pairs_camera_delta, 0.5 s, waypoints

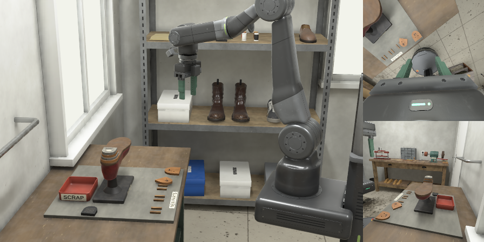R 23 -101 1820, 0 95 33, 59 -26 76, 61. Camera 817, 0 -95 -32

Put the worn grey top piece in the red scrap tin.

position x=-141 y=+82 z=-95 rotation rx=+0.0 ry=+33.3 rz=+11.6
